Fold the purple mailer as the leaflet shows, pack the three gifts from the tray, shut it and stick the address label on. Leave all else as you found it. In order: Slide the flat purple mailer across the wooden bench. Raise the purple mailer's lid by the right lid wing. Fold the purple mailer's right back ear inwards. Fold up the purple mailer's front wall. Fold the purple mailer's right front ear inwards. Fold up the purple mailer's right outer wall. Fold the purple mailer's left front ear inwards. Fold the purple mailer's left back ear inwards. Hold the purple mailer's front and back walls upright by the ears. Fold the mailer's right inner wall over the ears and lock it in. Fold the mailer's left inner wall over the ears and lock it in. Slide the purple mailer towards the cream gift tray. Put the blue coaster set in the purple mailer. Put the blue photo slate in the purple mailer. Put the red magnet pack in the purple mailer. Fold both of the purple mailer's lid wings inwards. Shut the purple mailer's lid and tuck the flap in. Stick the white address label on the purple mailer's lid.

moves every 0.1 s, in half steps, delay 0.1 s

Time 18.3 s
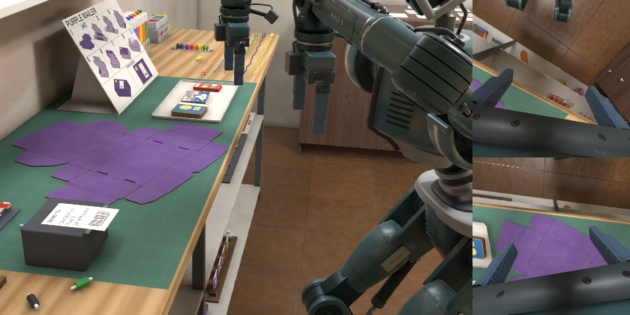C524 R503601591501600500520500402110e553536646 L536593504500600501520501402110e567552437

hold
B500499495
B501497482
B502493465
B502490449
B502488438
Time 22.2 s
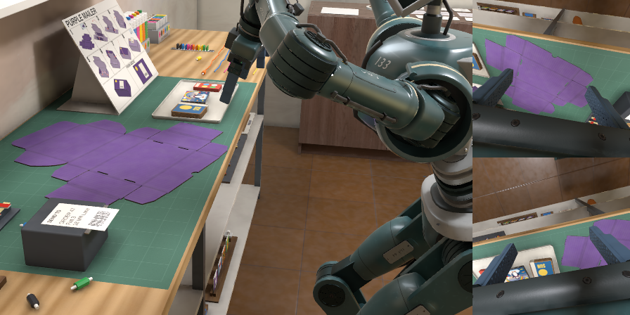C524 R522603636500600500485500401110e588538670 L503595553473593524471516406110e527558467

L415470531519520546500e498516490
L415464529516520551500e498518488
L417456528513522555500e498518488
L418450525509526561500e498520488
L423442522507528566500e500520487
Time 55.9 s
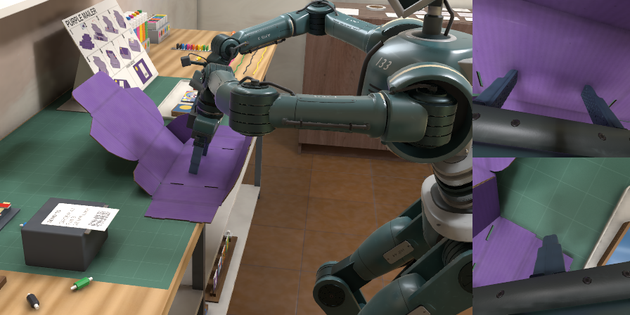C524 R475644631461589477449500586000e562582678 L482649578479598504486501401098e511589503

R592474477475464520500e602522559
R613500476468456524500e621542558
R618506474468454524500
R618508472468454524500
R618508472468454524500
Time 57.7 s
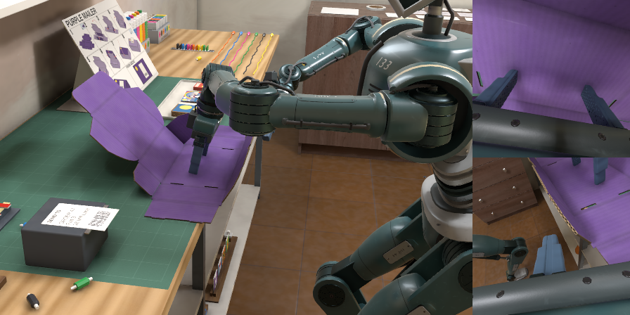C524 R524646609471550418406500534000e600595693 L482649578479598504486501401098e511589503

hold
R491502499498498501500
R467500491492490501500e458502496
R439494484486482503500
R421484482494478502500
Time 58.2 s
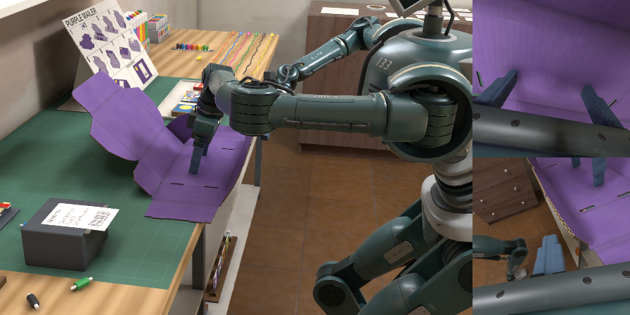C524 R522645609473548416405500531000e597595692 L482649578479598504486501401098e511589503

R422480479506478498500
R432486459510476498500
R450498437506474500500
R476512428500478500500
R496522431494482500500
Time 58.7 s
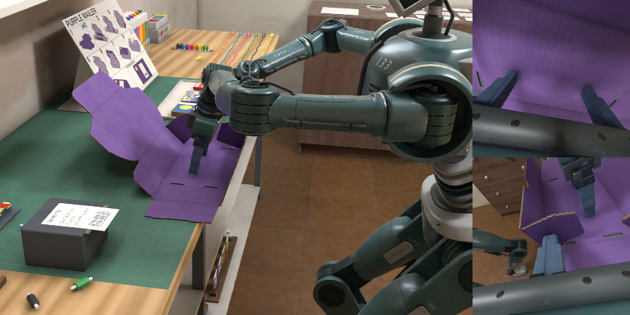C524 R505642600492549413400500509000e572596685 L482649578479598504486501401098e511589503

R505520456
R502512482
R501504497
hold
R499504498e497496499
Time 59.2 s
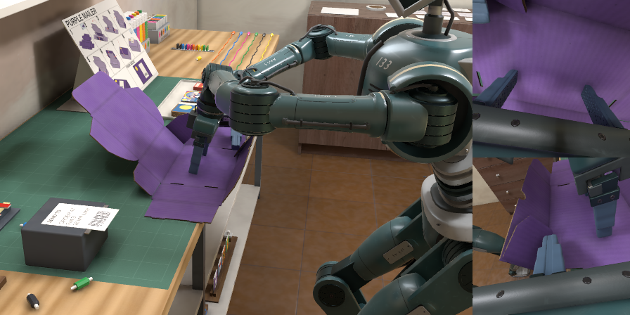C524 R505645590499547412400500501000e565600681 L482649578479598504486501401098e511589503

R498502505e501490502
R495488544508512497500
R493474587516526496500
R512480604514542497500
R535496598509550497500
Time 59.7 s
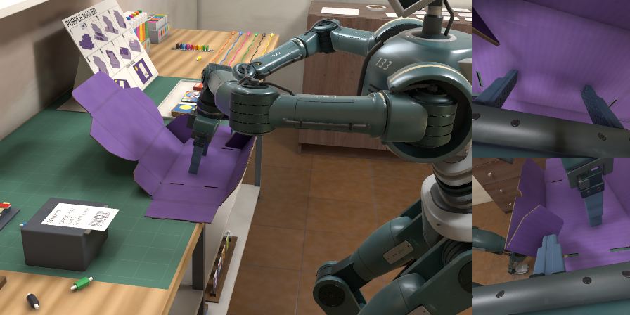C524 R505642599491551415401501510000e571595685 L482649578479598504486501401098e511589503

R549504595508554497500
R550506592506556498500
R548520585503554497500
R538538576503548497500
R515564548503536497500
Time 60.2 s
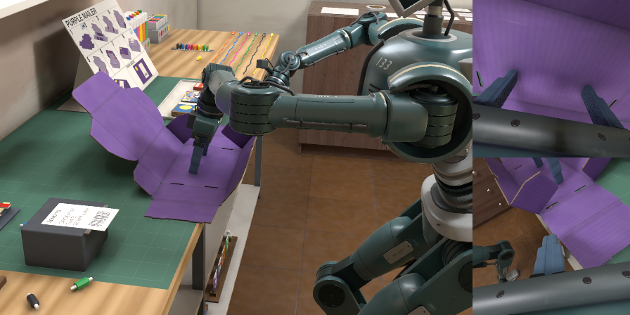C524 R517642623454557432417500556000e607592693 L482649578479598504486501401098e511589503

R490578520502522499500
R464560507502516499500
R448522504500516500500
R456470497495508504500
R474434486491496510500
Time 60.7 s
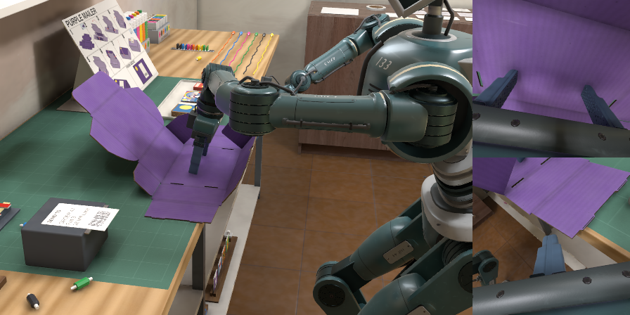C524 R514655629440558445432500574000e606593693 L482649578479598504486501401098e511589503

R479424465486484514500
R475434443482474515500
R470452430478464516500e444508497
R469468426478458516500e427516492
R467480427481456513500
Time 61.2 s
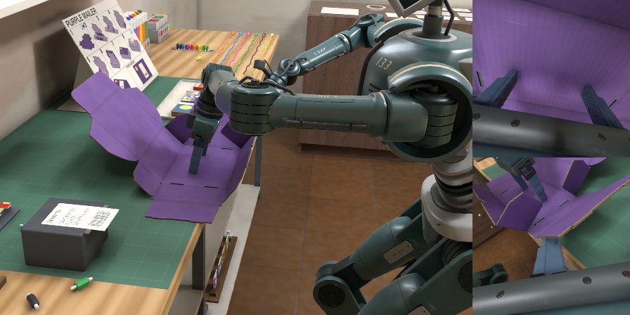C524 R508639619445543428421501561000e601593693 L482649578479598504487501401097e511589503

R469490431484458508500
R468498435491464503500
R470506445498474501500
R479504465502484499500
hold
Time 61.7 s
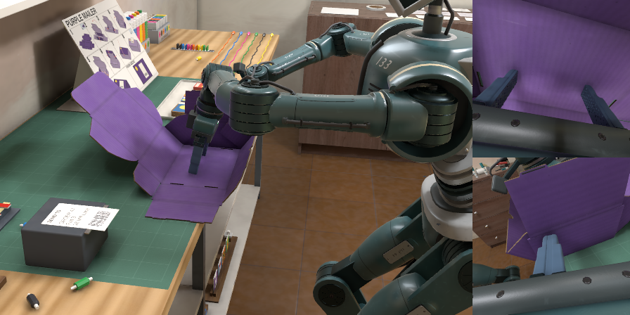C524 R501636602471530409405501531000e580599688 L481649578479598504487501401097e511589503

hold
R496504501500502500500
hold
hold
hold
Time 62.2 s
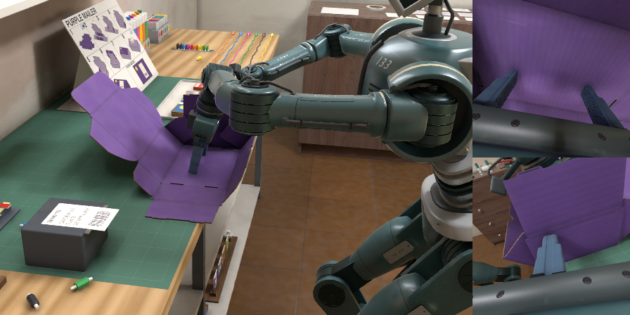C524 R500636601473530409404500528000e578600687 L481649578479598504487501401097e511589503

hold
R523506541511508496500
R553508576523512492540
R581502571538508493540
R588490538548494498540 L500524494497500499460
R560466506552466513540 L500482489497500499460
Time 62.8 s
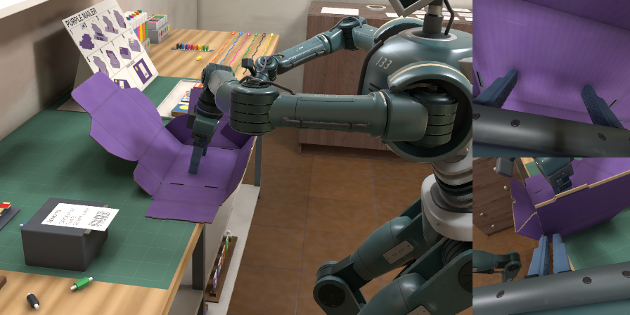C524 R510636612469545416406499534012e591593692 L481649578479598504487501401097e511589503

R522446486553438528540e459462492 L502430482497498497460
R495440468552422537540e412456479 L510390475504490494460
R482448462550418537539e392448465 L526392461512480487460
R465468455550418537500 L547428441523462475460
R449482448548420538500 L563464426533446462460
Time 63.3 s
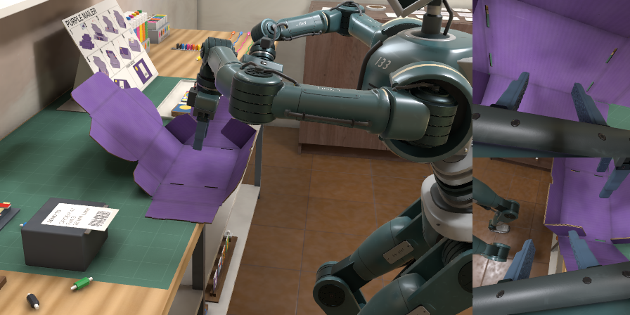C524 R516625608492576435408470476057e581583689 L484631572484598506494505400061e512581496

R438496441548420538500 L571486421538438457460
R429502439548420538500e384456404 L571492421539438456460
R425506440548420538500e398458394 L572494423539438456466
R425508440548420538500e417464394 L568496424539436456500
R423518441548422538500 L562502431539436456500
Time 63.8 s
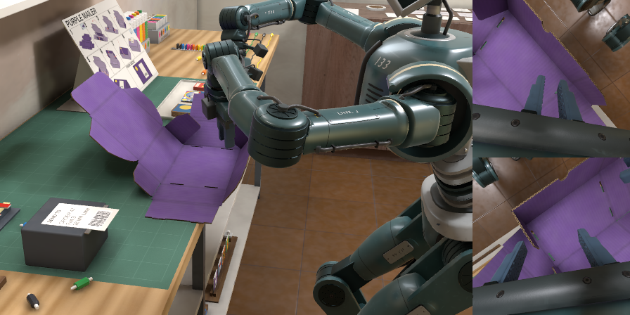C524 R500623594497596471463472411078e551571667 L501625552508593537549529418016e522588463

R425536444543428536500 L553510440538434457500
R443572461530452525500 L542522451536434457500
R467600480516476514500 L533532461532432459500
R485600495504492505500 L525542470529432458500
R494584500 L517552477530436459500
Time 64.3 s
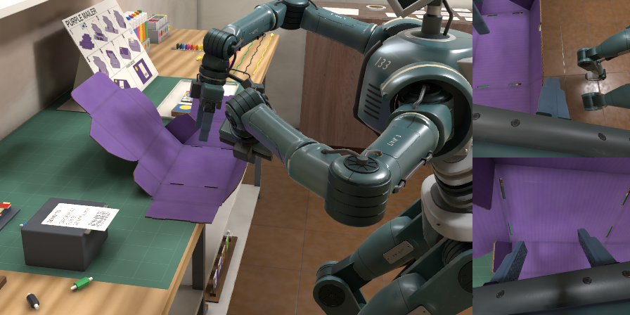C524 R484636582481598497517500401078e537572645 L513629537506571570594520472000e549595435

R498568501 L499576498528460473500
R500556500 L484590521524482485500
R500536500 L484566521
L493526509504498499500
L496504501501500502500
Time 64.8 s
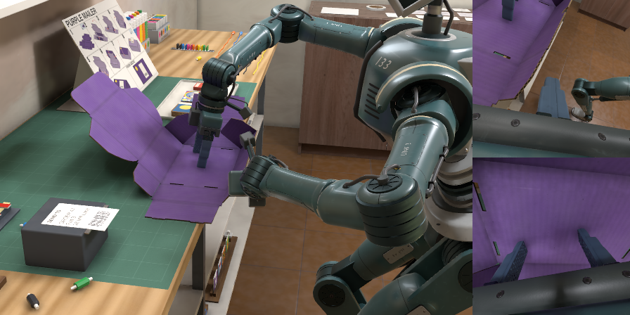C524 R483650582480598496518500402078e535580645 L513646538496553584600499505000e557600432

hold
L497500499
L493502498502502499500
L474502492513506500500
L452500490523512498500
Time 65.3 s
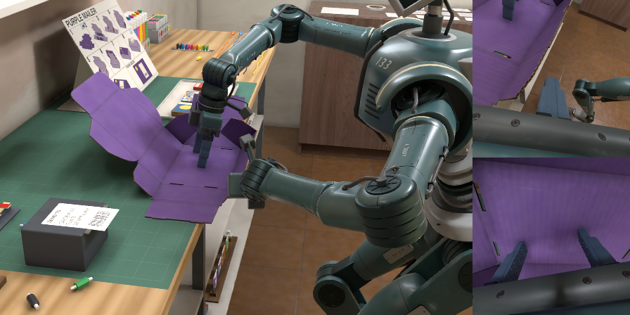C524 R483650582480598496518500402078e535580645 L513646538496553585600500505000e557600432

L437488497515514499500e464516519
L436478510500516500500e445508530
L443476529490518502500e432504542
L452482545490520502500e425506552
L470492560494522500500
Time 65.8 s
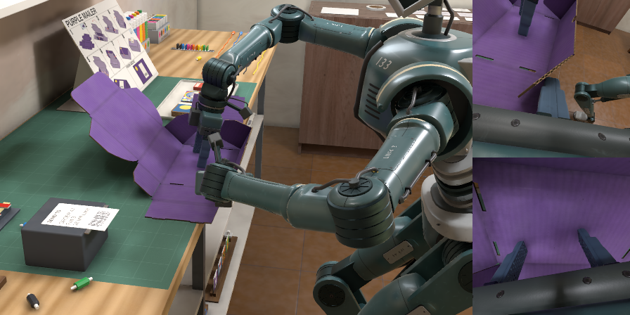C524 R483650582480598496518500402078e535580645 L499643539508547588600500491000e547604439

L488502566498520501500
L506516564502518499500
L517522553506514498500
L515520531
L509510512502502499500
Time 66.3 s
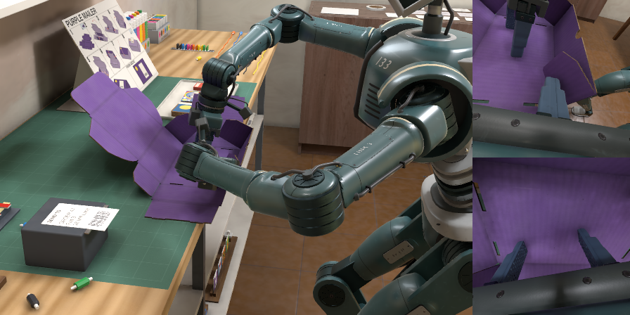C524 R483650582480598496518500402078e535580645 L497643553522549585597500475000e533608451

L503504503
L503504501
L501504502
L499502498
L483490472494492500500
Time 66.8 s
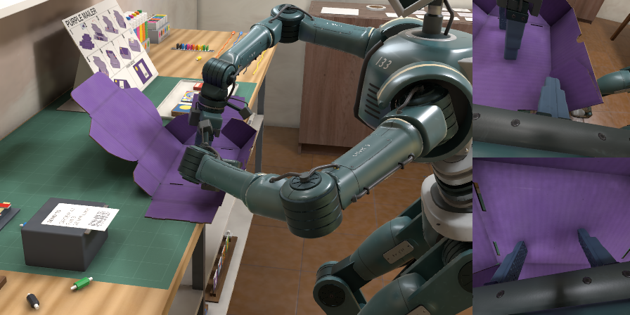C524 R483650582480598496518500402078e535580645 L499644556524547585596500473000e533609452

L465476445486484503500
L446474434482476504500
L438484441480470503500
L436492447479466501500
L430494449479466501500
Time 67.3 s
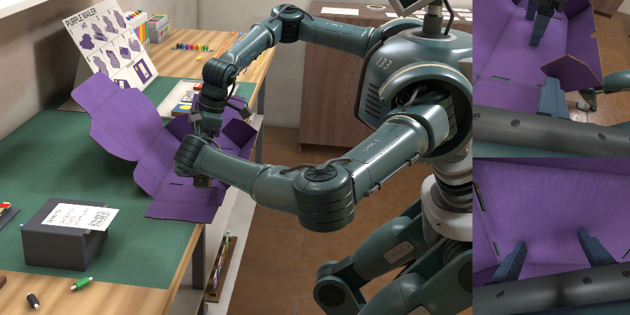C524 R483650582480598496518500402078e535580645 L491640545512556582599500486000e537602446

L408498450475474501500e479468514
Re499502496 L384502450471480498500
L372508459471486498500
L377520470473488497500
L385540499482492498500
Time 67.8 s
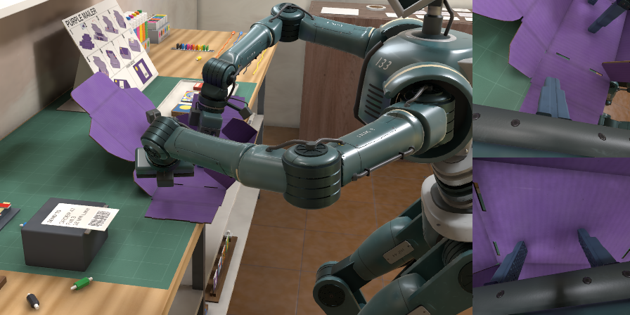C524 R483650582480598496518500402078e535579644 L465639531493574567599499511000e530596452

L405556530
L456544548
L503514550501500502500
L540488541508502504500
L560476531516506503500
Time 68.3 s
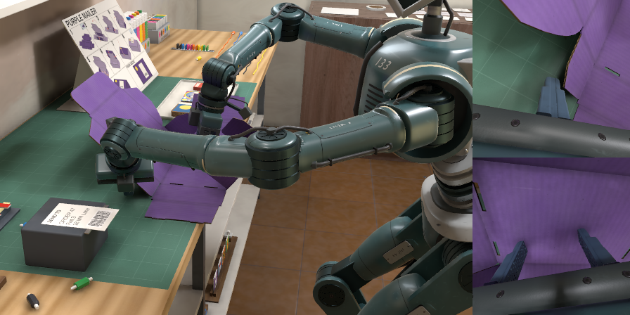C524 R483650582480598496518500402078e535579644 L447647536492579561599499515000e519598470

L575478543528512501500
L574488558534516500500
L562504571532518499500
L548518580527518499500
L529524579525514499500
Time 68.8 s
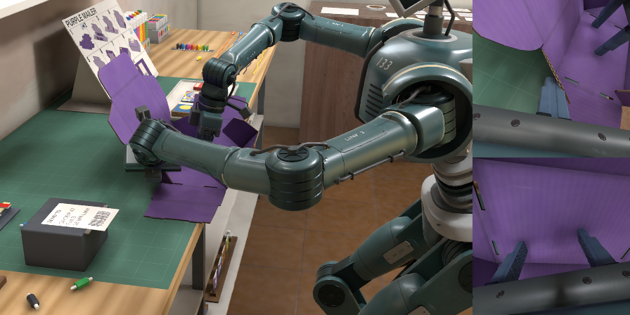C524 R483650582480598496518500402077e535579645 L462638544494563578600500508000e526602458

L508516557525508499500
L499518543521504499500
L493518532515502501500
L493514517509500501500
L496508508504500499500e498500505
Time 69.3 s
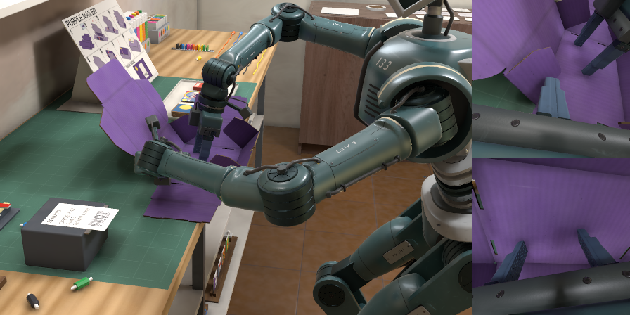C524 R483650582480598496518500402077e535579644 L465643559500547588600500500000e524612464

hold
L496504499
L494504502
L495502493498500501500
L498482458485500501500
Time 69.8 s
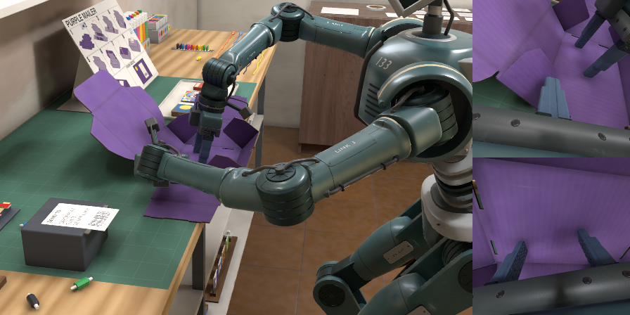C524 R483650582480598496518500402077e535579644 L465644560500545589600499500000e524612465

L500460417472502499540
L498444401460506500540
L498444411449508499540
L513446453437512503540
L528448490429514504540
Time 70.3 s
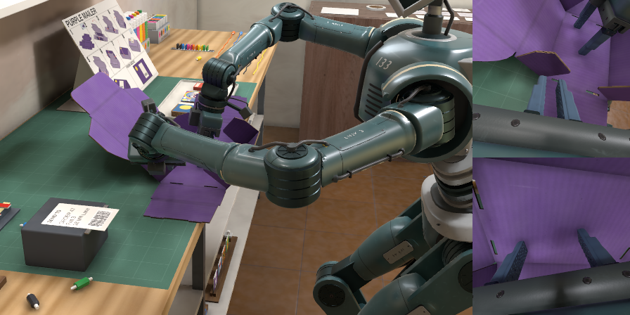C524 R483650582480598496518500402077e535579644 L466633542502567574600500497021e525598458

L538448512425514506540
L537452514430512506540
L522470509455506504540
L506490504483502500540
L497502499497500499538
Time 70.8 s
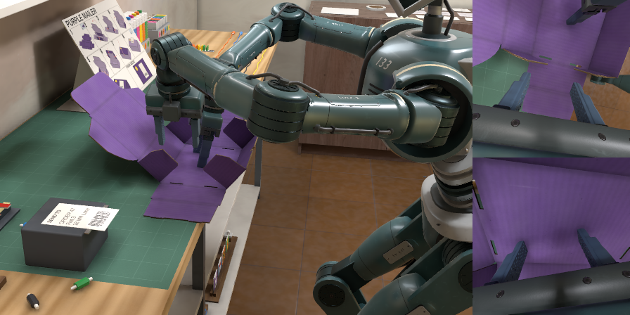C524 R483650582480598496518500402077e535579644 L474621543503597525599501487066e519578471

hold
hold
hold
hold
L531514516492502501503e503486501
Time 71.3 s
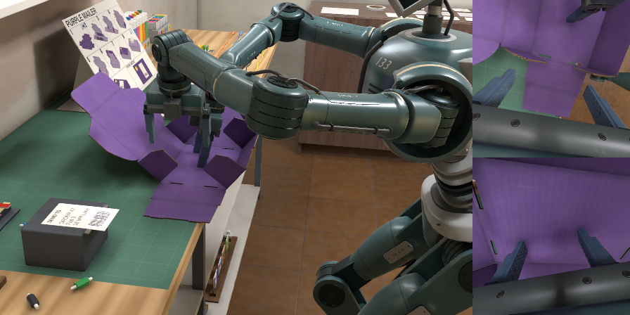C524 R483650582480598496518500402077e535579644 L475621543503597524599500487104e519577471

L560526530486504507500e501484504
L553534528490504520500
L524536513498502530500
L488528507501502527500
L463516509503502520500
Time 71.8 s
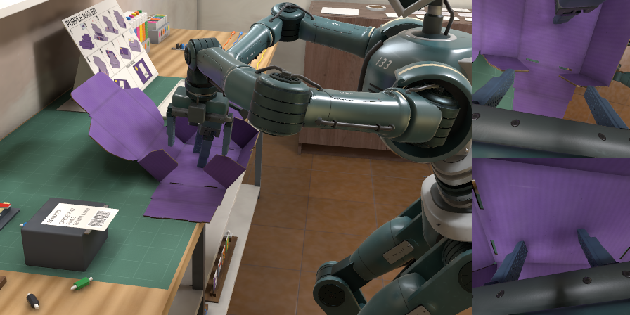C524 R483650582480598496518500402077e535579644 L484626547493598517598509485107e520576469

L448518508502500518500
L447524506502500518497
L465530502499500498500
L485530501496500476483
L504524499
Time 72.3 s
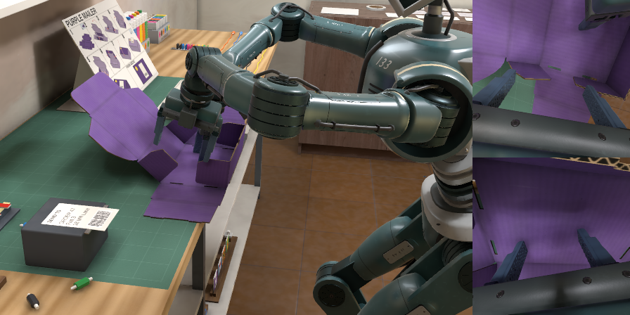C524 R483650582480598496518500402077e535579644 L474629549478596520596525486103e519577471

R501520502499504498477 L512514498499502496473
R504498505496520495500 L517518494
R508472510490538491500 L515520495500500500473
R512440510484546491500 L516520496499500498500
R512418515478542493500 L516520496498500494475
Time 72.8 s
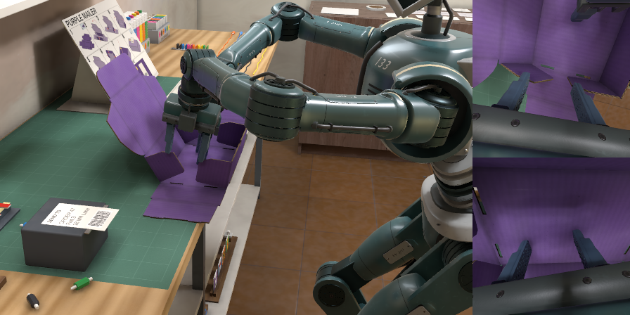C524 R484648583482598496505497400059e536578645 L477631549484597519597519485059e519578471

R511406517469526496500 L516518496497500486500
R511400526458512500500 L516518496496500478483
R516410551459502504500 L514518497494500466500
R520432580465500504500 L510516498491500458500
R522460603475500503500 L508516499495500468500
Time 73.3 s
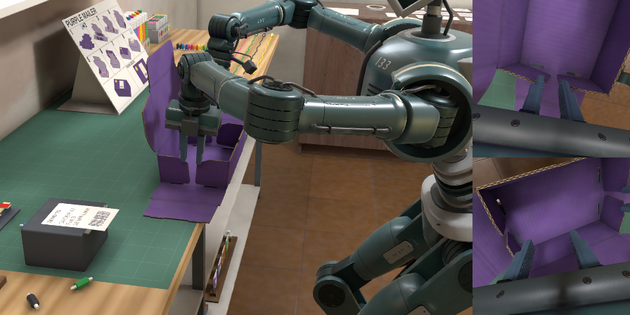C524 R488624590482594471484468406054e547574663 L480634548497599517599506485023e517580473

R524482615485498499500e580518575
R526490618489498498500e578518563
R525490621490498497500e577516553
R524492619491498499500
R523490611491500499500
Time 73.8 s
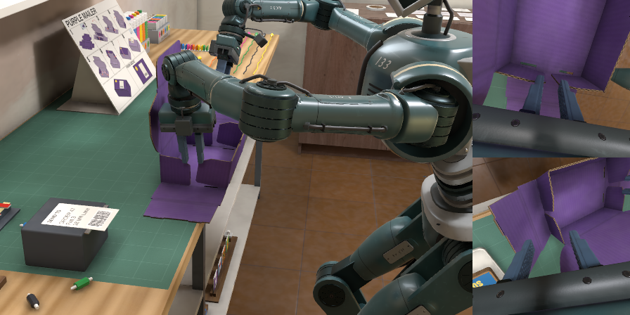C524 R494617619482588456486454413054e568579682 L481634548510598515599493485023e516581477

R514494569
R503500526
hold
hold
hold
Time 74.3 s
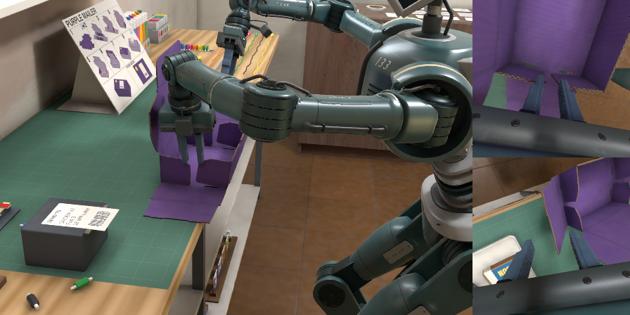C524 R498616635482586453486450415054e577581687 L481634548510598515599493485023e516581477

hold
R499500498
R499500496
hold
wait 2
L497516499500502506494
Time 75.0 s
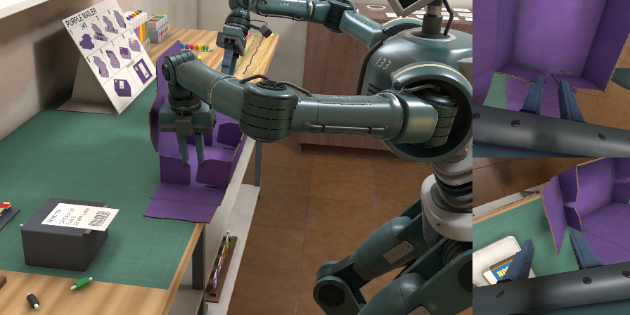C524 R498616634482586453485450415054e577581687 L481634548510598515599493485023e516581477

L496518499501502515489
L496516499503502520500e508496480
L496514499504502522500e510490480
R500502500 Le506496487
L498512501499500504500
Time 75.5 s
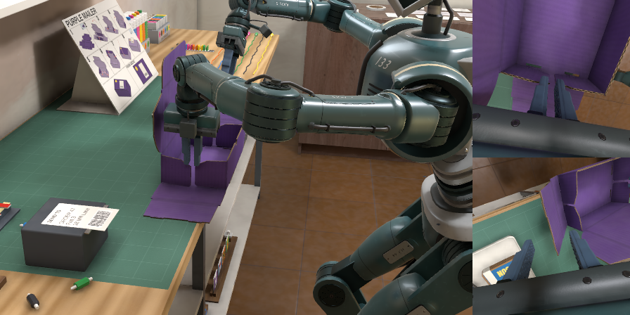C524 R498615634482586453485450415054e577581687 L480635548496598517598507484011e518579473

hold
hold
R498520513487498500500 L499512498
R499540526475496501500
R499552532468498501500
